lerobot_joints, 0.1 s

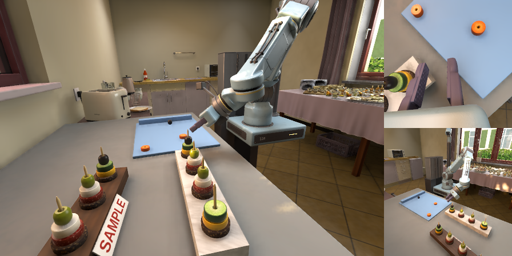R joints 12 41 -38 106 -54 47 -76, 366 -429 91, -44 -63 -64, -82 57 0, 30. Torso joints 484. Camera 903 -577 269, -92 22 -32, 24 97 -4
{"j1.pos": 11.6, "j2.pos": 41.1, "j3.pos": -38.3, "j4.pos": 106.4, "j5.pos": -53.8, "j6.pos": 47.3, "j7.pos": -76.4, "grip.pos": 41, "t1.pos": 483.8}

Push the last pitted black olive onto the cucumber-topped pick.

{"j1.pos": 13.0, "j2.pos": 40.8, "j3.pos": -40.4, "j4.pos": 110.1, "j5.pos": -53.5, "j6.pos": 47.6, "j7.pos": -73.5, "grip.pos": 41, "t1.pos": 483.8}
